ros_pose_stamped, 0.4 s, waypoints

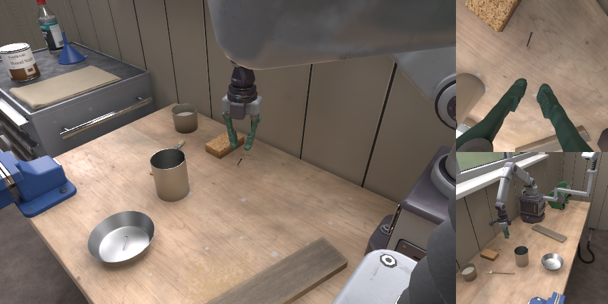R 461 19 110, -2 6 -100, -91 -42 -1, 18. Camera 16 519 558, 57 -58 -58, -73 -68 -3
pose: {position: {x: 0.4609, y: 0.0192, z: 0.1098}, orientation: {x: -0.843, y: 0.537, z: 0.026, w: 0.021}}
gripper: {position: 0.0182}

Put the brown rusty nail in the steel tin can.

pose: {position: {x: 0.5040, y: -0.0297, z: 0.0500}, orientation: {x: -0.819, y: 0.573, z: 0.025, w: 0.020}}
